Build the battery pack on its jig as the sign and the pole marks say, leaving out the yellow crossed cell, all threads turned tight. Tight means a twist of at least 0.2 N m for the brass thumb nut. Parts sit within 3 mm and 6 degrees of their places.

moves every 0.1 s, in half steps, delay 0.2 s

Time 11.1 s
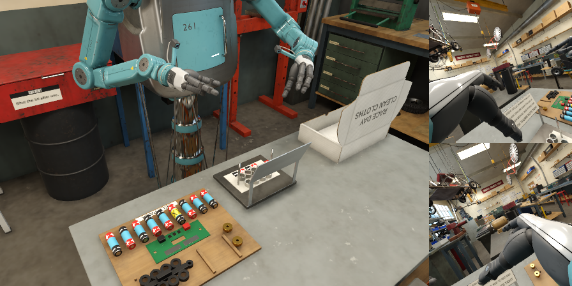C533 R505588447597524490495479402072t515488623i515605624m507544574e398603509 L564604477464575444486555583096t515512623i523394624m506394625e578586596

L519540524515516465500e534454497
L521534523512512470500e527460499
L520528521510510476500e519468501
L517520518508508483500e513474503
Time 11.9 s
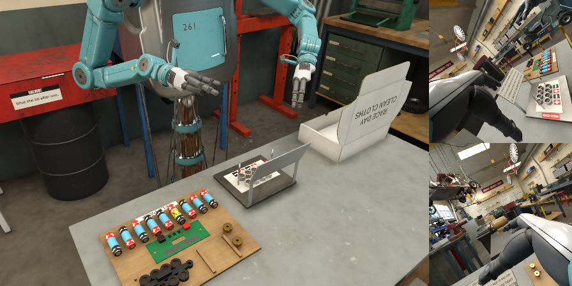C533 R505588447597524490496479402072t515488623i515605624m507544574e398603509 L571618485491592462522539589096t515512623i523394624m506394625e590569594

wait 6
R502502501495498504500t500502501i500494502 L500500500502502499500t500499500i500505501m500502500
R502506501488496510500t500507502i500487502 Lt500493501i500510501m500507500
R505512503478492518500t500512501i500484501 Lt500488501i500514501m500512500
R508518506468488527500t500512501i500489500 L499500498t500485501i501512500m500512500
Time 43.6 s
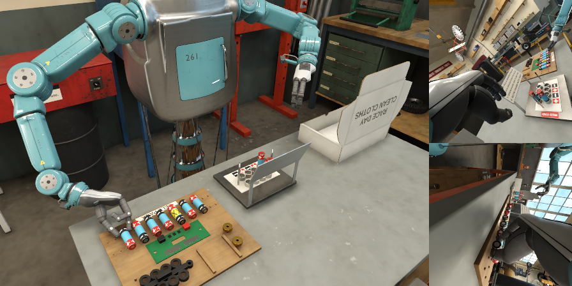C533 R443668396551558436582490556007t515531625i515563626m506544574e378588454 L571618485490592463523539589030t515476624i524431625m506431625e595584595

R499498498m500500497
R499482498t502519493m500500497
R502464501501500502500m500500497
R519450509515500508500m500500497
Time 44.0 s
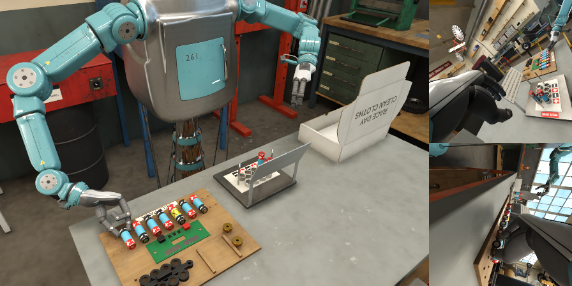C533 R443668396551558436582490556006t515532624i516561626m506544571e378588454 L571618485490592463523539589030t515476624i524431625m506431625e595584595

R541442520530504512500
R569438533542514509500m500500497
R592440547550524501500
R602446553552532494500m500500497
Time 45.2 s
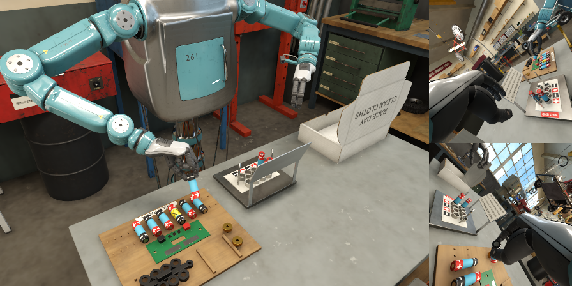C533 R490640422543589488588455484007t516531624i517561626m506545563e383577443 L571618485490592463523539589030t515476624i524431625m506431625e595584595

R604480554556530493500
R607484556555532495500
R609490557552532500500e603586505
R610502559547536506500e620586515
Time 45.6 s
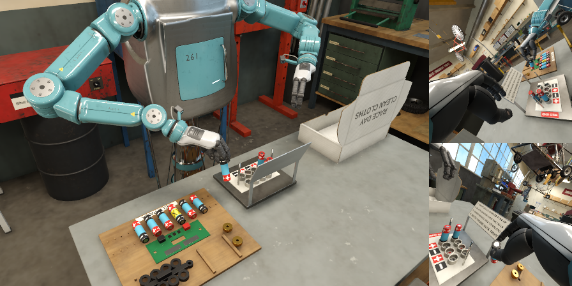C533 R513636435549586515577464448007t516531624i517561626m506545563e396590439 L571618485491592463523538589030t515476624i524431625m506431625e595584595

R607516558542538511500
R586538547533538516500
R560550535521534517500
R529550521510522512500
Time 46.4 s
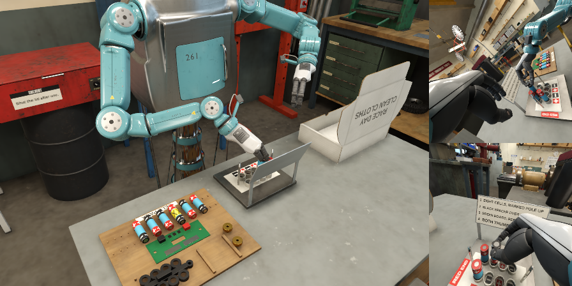C533 R541647451549582528550500413007t516531624i517561626m506545563e433617449 L571618485490592463523539589030t515476624i524431625m506431625e595584595

hold
R502500501
R503504503
R502506501
R500508500
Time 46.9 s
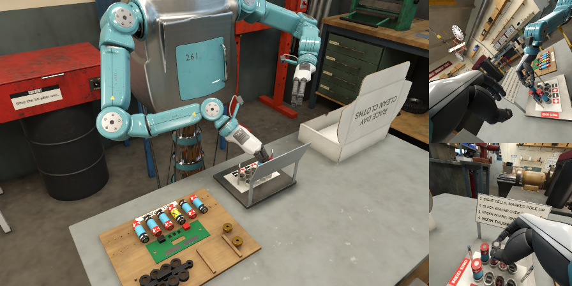C533 R542647451549582528550500413007t516531624i517561626m506545563e433618450 L571618485490592463523539589030t515476624i524431625m506431625e595584595

R500514500
R500518500
R500520500
R500520500
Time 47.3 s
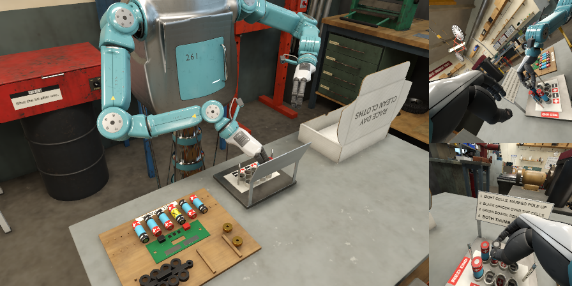C533 R542650451549582528550500413007t516531624i517561626m506545563e433618450 L571618485490592463523539589030t515476624i524431625m506431625e595584595

R500512500
R500504500
hold
hold
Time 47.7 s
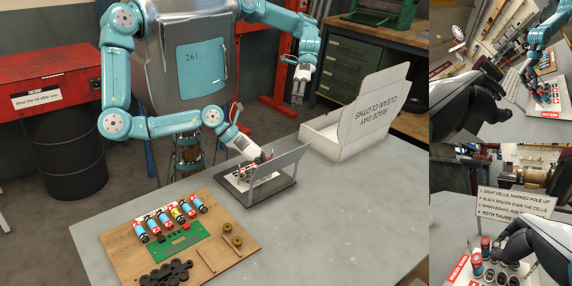C533 R542653451549582528550500413007t516531624i517561626m506545563e433619452 L571618485490592463523539589030t515476624i524431625m506431625e595584595

Rt502515496i501485495
R500500500502502499500t501505499i500495499
Rt500499500i500501500
R500498500500500500500t500499500i501501500
R500482500498498501500t500499500i501501500e500490485
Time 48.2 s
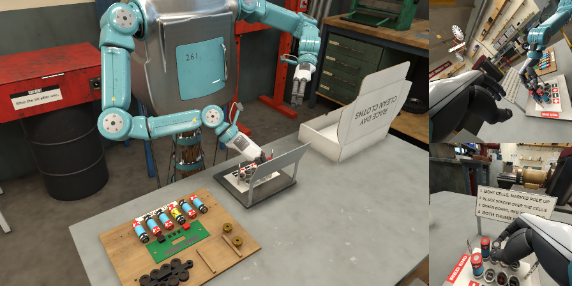C533 R542653451550582528549500413007t516531624i516561626m506545563e433620452 L571618485490592463523539589030t515476624i524431625m506431625e595584595

R498466499496494499500t500498500i500502500
R488460495485480498500
R475462490472468497500t500499500i499503500m500499503
R453468482464458497500i499502499m500499506
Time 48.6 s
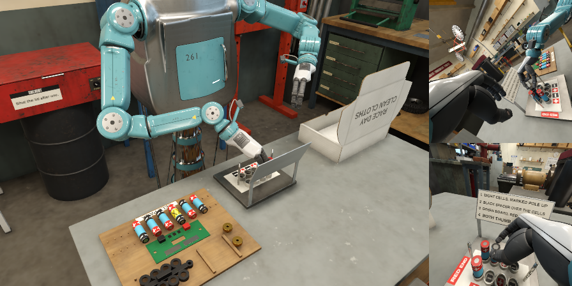C533 R542650451549582528551499414011t516529624i517564626m506545563e433618450 L571618485490592463523539589030t515476624i524431625m506431625e595584595

R436474472461452500500i499501499m500500506
R418482465459450503500m500500503
R403490458460452505500m500500502
R392496453462456506500m500500502e402398469
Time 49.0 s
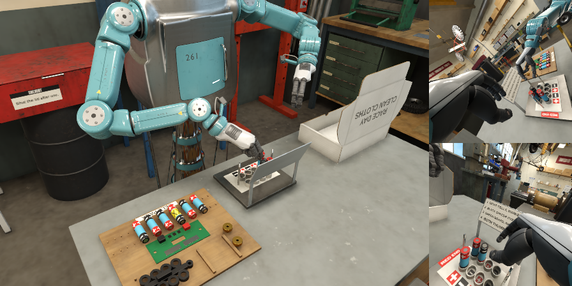C533 R533643447543588520573480434012t515528624i516566625m506544568e421608441 L571618485490592463523539589030t515476624i524431625m506431625e595584595

R386502448464460506500m500500502
R384508447466464503500m500500502
R382512449467468501500m500500502
R382516449465474499500m500500502
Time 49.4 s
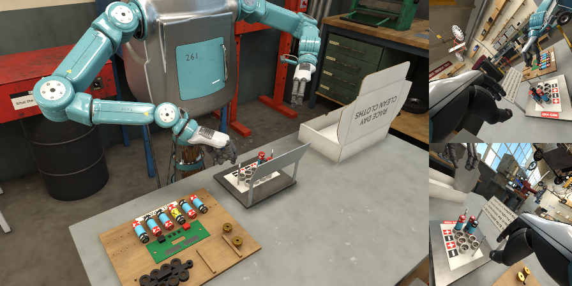C533 R510642437535594506590469469012t515528624i516566625m506544570e401588435 L571618485490592463523539589030t515476624i524431625m506431625e595584595

R384518449461476500500m500500502
R385524451456474500500m500500502
R387526450452474499500
R390532454446474500500
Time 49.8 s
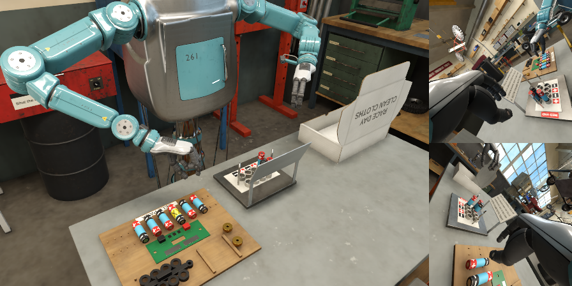C533 R485645426534593488594465497012t515528624i516566625m506544573e385572440 L571618485490592463523539589030t515476624i524431625m506431625e595584595

R397532456442474501500
R409532457440472502500
R423534461440474502500
R442538468444476499500
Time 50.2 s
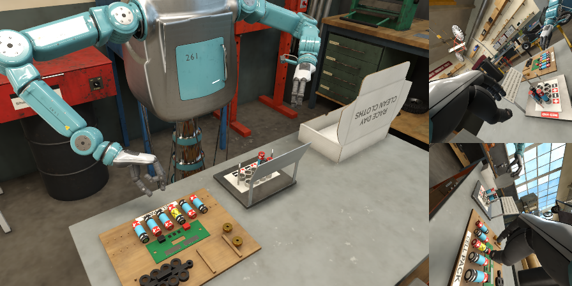C533 R461651415539583461591470528012t515528624i516566625m507544574e377565446 L571618485490592463523539589030t515476624i524431625m506431625e595584595

R460536474451482497500
R480532481466488499500
R496528487481494499500
R505516495
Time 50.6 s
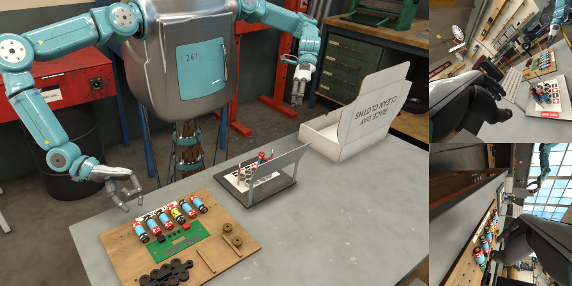C533 R448657407548562439584486552012t515528624i516566625m507544574e377568446 L571618485490592463523539589030t515476624i524431625m506431625e595584595

R502506499
hold
R500500500
R502502499
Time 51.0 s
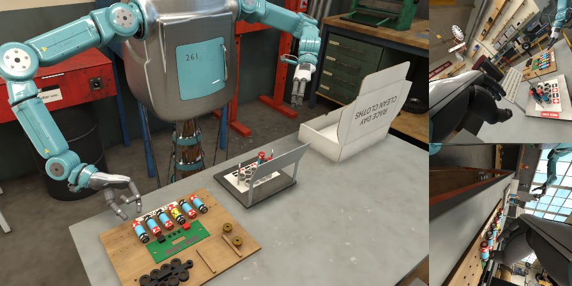C533 R448661405550557435583490555012t515528624i516566625m507544574e379571445 L571618485490592463523539589030t515476624i524431625m506431625e595584595

R504510493500498500500
R507520488501496502500
R507524488
R508526490
R508524492
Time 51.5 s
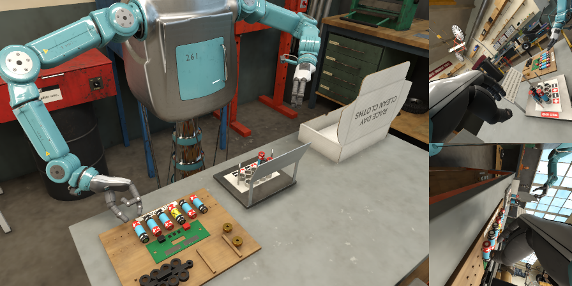C533 R448663404551557436582490557012t515528624i516566625m507544574e380574444 L571618485490592463523539589030t515476624i524431625m506431625e595584595

R506520492
R503512495
hold
R500502500500500500500i499500500
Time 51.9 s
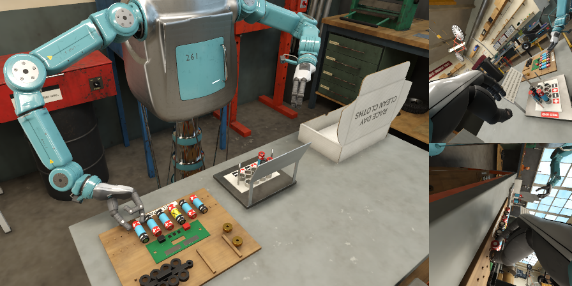C533 R450668402551558436582491557012t515528624i516566625m507544574e383579443 L571618485490592463523539589030t515476624i524431625m506431625e595584595

hold
Rt500502500i499499500
Rt500504500i500496500
hold
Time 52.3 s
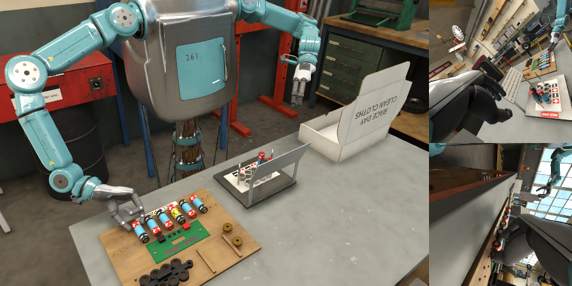C533 R450668402551557436582491557011t515528624i515566625m507544574e383579443 L571618485490592463523539589030t515476624i524431625m506431625e595584595

Rt500504500i500501500
Rt501502499i501496499
Rt501509497i502489497m500500498
Rt502516495i503482494m500500497
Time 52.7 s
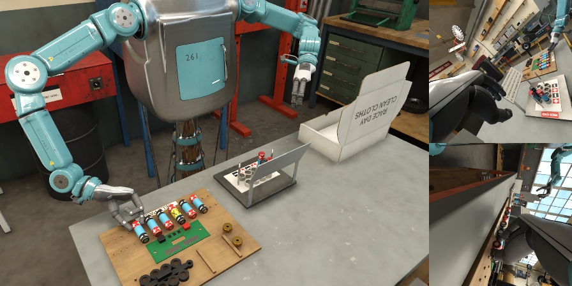C533 R450668402551557436582491557008t515531624i515565625m507544574e383579443 L571618485490592463523539589030t515476624i524431625m506431625e595584595

Rt502517494i503481493m500500497
R500498500t502517494i503482494m500500497
R500484500m500500497
R502466499502500499500m500500497
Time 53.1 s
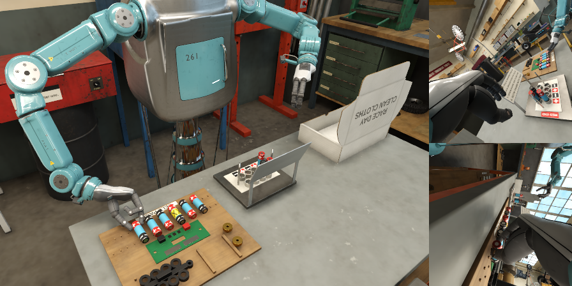C533 R450668401551557436582491557005t515533624i516563625m507544571e383579443 L571618485490592463523539589030t515476624i524431625m506431625e595584595

R511456503516504498500m500500497
R523452508532510495500
R540450518546514494500m500500497
R559448527556514491500
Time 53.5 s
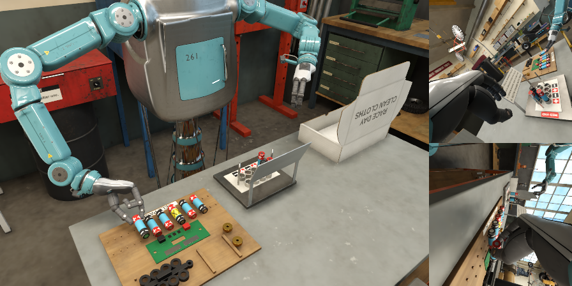C533 R452662402550562440583485554005t516533624i517563625m507544567e381575444 L571618485490592463523539589030t515476624i524431625m506431625e595584595

R574448536560516492500m500500497
R581450538560518494500
R586454541561520496500
R591456545561520496500
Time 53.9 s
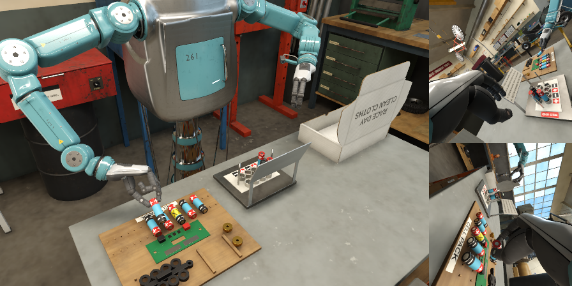C533 R465651409548579463587463533005t516533624i517563625m507544564e380570443 L571618485490592463523539589030t515476624i524431625m506431625e595584595

R596458548560522498500
R601460549560524500500
R603464550559528502500
R606468552557530503500
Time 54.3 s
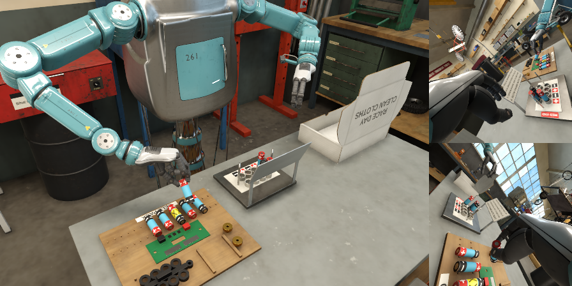C533 R482644418547587489588453505005t516533624i517563625m507544563e384571440 L571618485490592463523539589030t515476624i524431625m506431625e595584595

R606472554555532504500
R604478554551534505500
R602486555550540507500
R600494553546544508500
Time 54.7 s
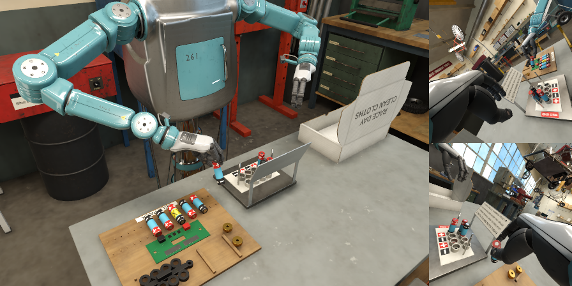C533 R507636432546587519585463463005t516533624i517563625m507544563e395577433 L571618485490592463523538589030t515476624i524431625m506431625e595584595

R592506549540548510500e594588511
R583520544534550511500e599582520
R563538532527546513500
R539550522518538514500
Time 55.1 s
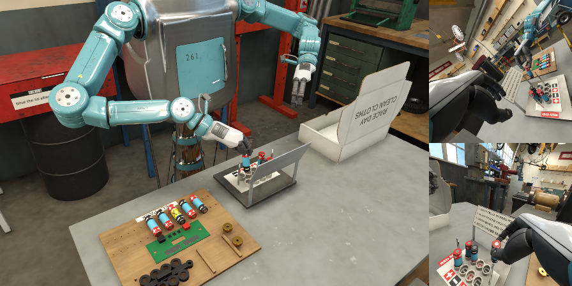C533 R528636443549582531569486429005t516533624i517563625m507544563e413594433 L571618485491592463523538589030t515476624i524431625m506431625e595584595

R518548512509524510500
R505540505504512505500
R500522500
hold
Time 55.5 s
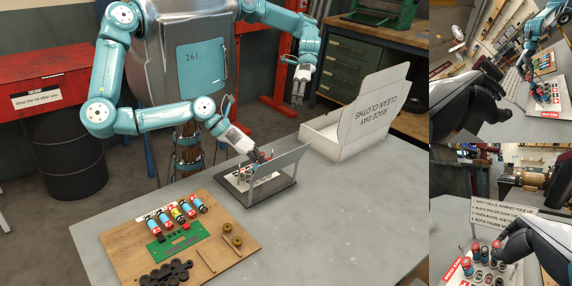C533 R536645447549582529551500414005t516533624i517563625m507544563e427607439 L571618485490592463523539589030t515476624i524431625m506431625e595584595

hold
R501502502
R501504504
R501506504
R501508502
